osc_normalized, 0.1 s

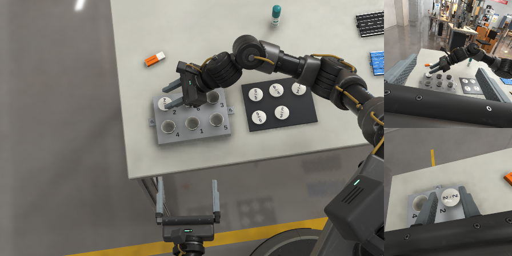R 662 -228 82, 61 47 -63, 61 -79 1, 40. L 441 16 334, 52 -85 -7, -86 -51 -4, 110. Camera 208 252 1642, 21 -26 -94, -87 -49 -6

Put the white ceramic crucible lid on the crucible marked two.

[-0.055, -0.040, 0.074, 0.000, 0.000, 0.000, 0.27, 0.000, 0.000, 0.000, 0.000, 0.000, 0.000, -1.00]
